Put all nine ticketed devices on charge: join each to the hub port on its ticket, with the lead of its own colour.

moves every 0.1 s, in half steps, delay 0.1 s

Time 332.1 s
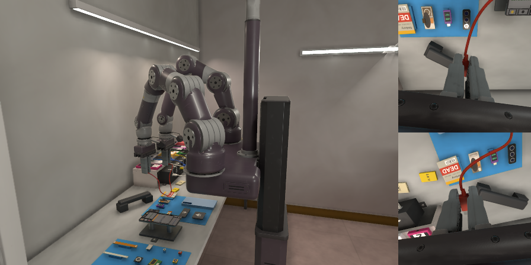C512 R460605556500600499465499407014e488485545 L438604527500600499458499409010e468499488

R527508518502492498500 L513510523502482498500
R511502505 L505504507
L502500498
hold
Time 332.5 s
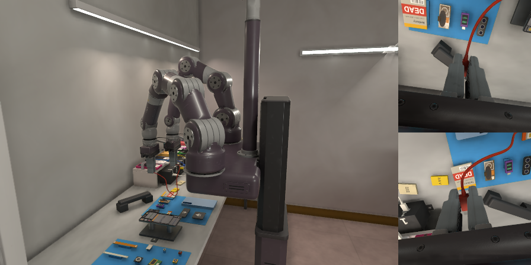C512 R467608561500600500471500404014e490486548 L442607534500600500472500404010e469502492

hold
hold
hold
hold
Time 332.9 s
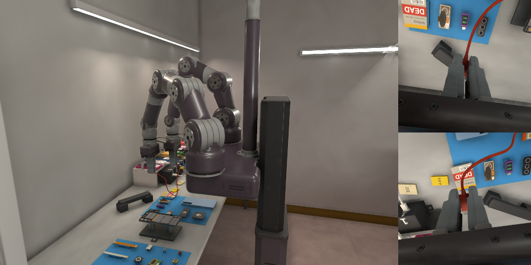C512 R467608560500600500471500404014e490486548 L442607534500600500472500404010e469502492

R501498496
hold
hold
hold
B500497500
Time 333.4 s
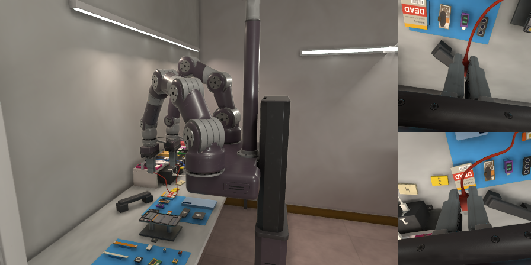C512 R467608560500600500471500404014e490486548 L442607534500600500472500404010e469502492

B499489500
B498478500
B498466500
B497456500
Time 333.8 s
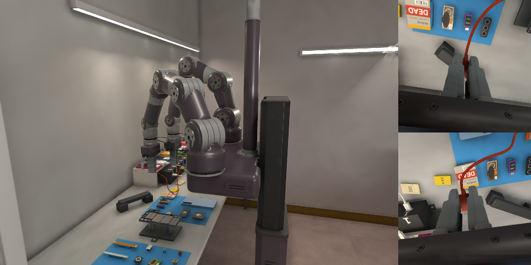C512 R468607564501600501471501404014e492486553 L443607537501600501472501404010e471502496

B497449500
B496443499
B496440499
B496439500
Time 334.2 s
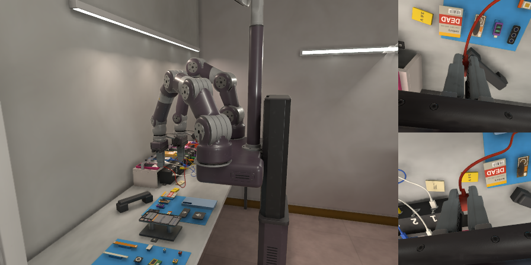C512 R476608585500600500471500404014e499486573 L451607559500600500472500404010e478502516

B496441500
B496445500
B497451499
B497460499
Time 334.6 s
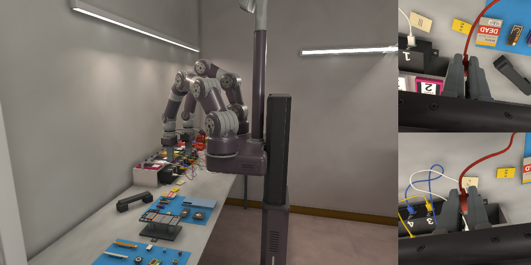C512 R485608610500600500470500404014e508486597 L460607583500600500472500404010e487502541

B498470500
B499481500
B499492500
hold
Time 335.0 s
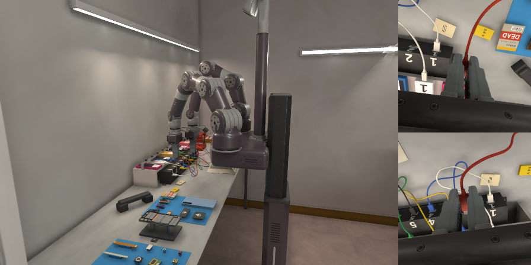C512 R490608623500600500470500404014e513485610 L465607597500600500471500404010e492502554

hold
hold
hold
hold
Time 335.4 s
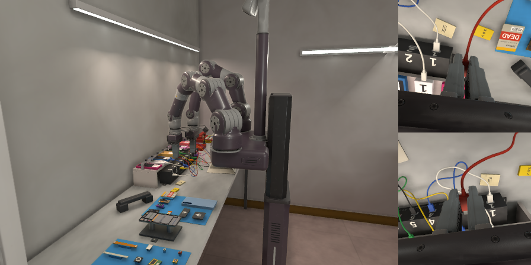C512 R490608622500600500471501404014e513486610 L465607596500600500471501404010e493502554

hold
hold
hold
R489520502 L485516501
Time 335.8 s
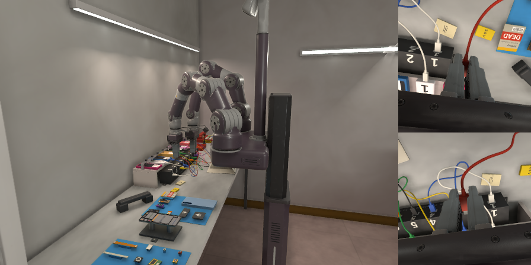C512 R490608623500600500470500404014e513486610 L465607597500600500471500404010e493502554

R476546507 L470536508
R463568510 L454554515
R456578513 L446564515
R454582513 L448560513
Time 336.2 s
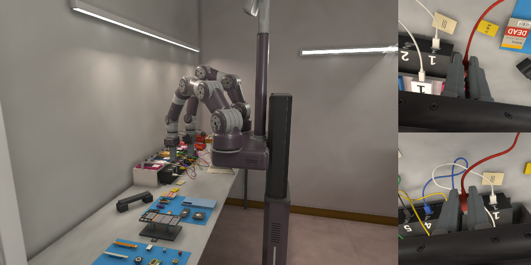C512 R485617624501600500470500404014e506494614 L459614598501600500471500404010e488510557

R457580509 L452546512502498502500
R463574508502498502500 L463530510
R470564508 L474516505
R476548505 L487506501
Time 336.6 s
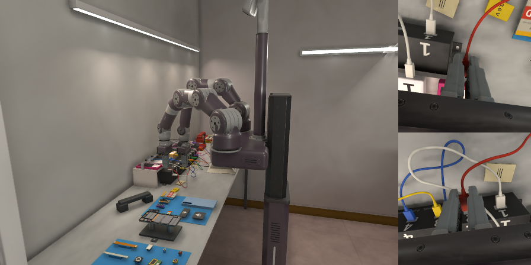C512 R476635627501600500471500404014e495511618 L449625601501600500472500404010e482523559

R485532503 L498500500
R494514501
R498502500
R500498498
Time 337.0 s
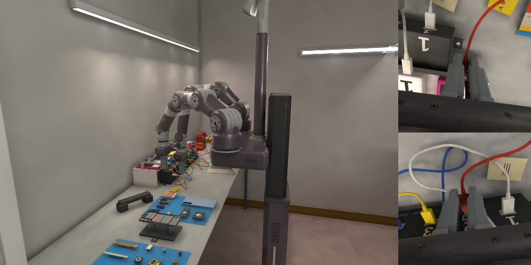C512 R472643629501600500471500404014e491519619 L447626602500600500472500404010e481525560

L500498498
R500498498
R498498500
R494498501
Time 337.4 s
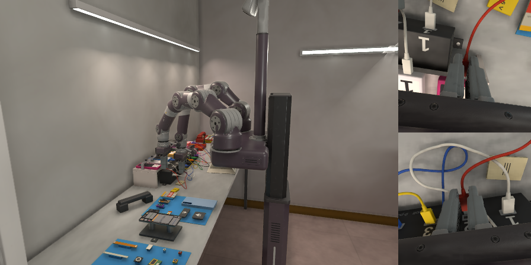C512 R472643629500600500471500404014e491519619 L447626602500600500472500404010e481525560

R485498503
R478498506
R485498503
hold
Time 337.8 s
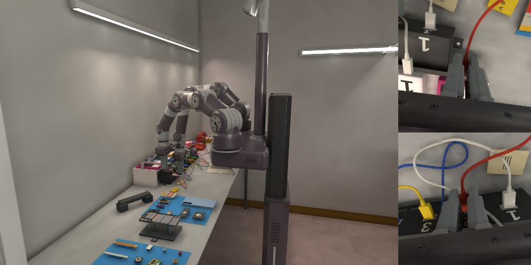C512 R469643630501600500471500404014e491520619 L447626602500600500472500404010e481525560

hold
hold
R492498498
R488498499
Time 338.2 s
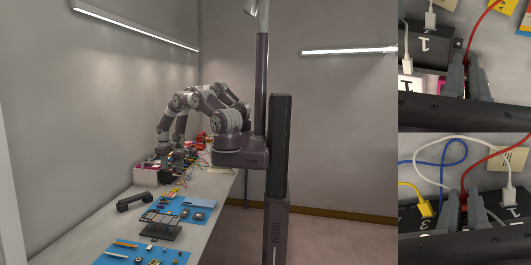C512 R468643630501600500471500404014e490520619 L447626602500600500472500404010e481525560

R487498501
R485498501
R494498499
R501498496
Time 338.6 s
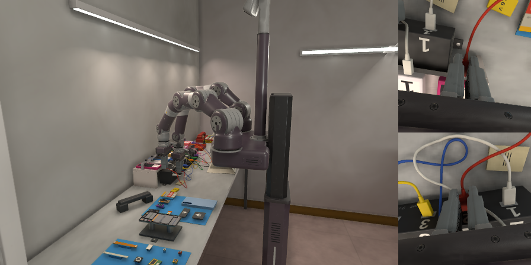C512 R468642630502600500471501404014e490520619 L447625602500600500472500404010e481525560

R503498497
hold
hold
R501498496500500500510
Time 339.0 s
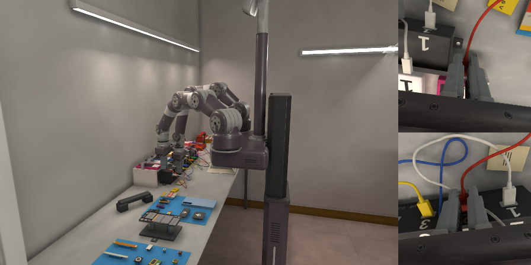C512 R468643630500600500471501404014e490520619 L447626602500600500472500404010e481525560

hold
hold
R503498497
R505494497
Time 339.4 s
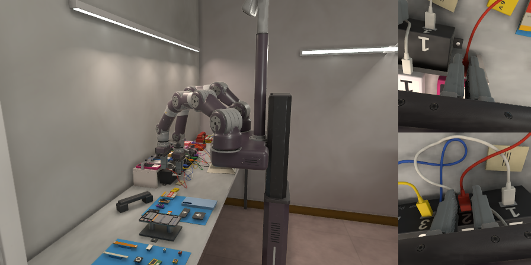C512 R468643630501600500471501404024e490520619 L447626602500600500472500404010e481525560

R510470494
R515440489
R520416482
R525402477
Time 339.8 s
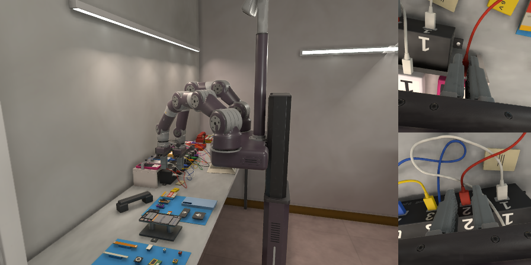C512 R470634628500600501471501404024e493513618 L447626602500600500472500404010e481525560

R528398473
R529400469
R532402464
R538410455
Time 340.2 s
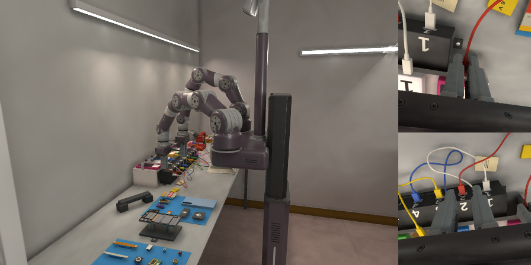C512 R476612623500600501471501404024e503494611 L447626602500600500472500404010e481525560

R550436441
R558470431
R553512436
R544544448
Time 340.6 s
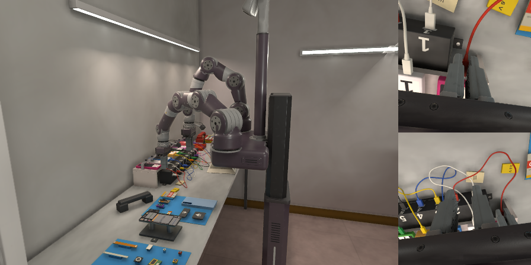C512 R487602611500600501471501404024e515482602 L447626602500600500472500404010e481525560

R530548464
R519536478498500500500
R511518488
hold
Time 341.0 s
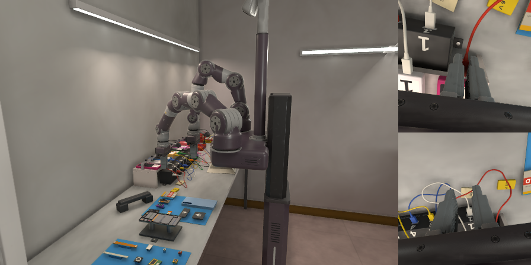C512 R492611604501600500471500404024e511486599 L447626602500600500472500404010e481525560

hold
hold
L498500500
L494500501
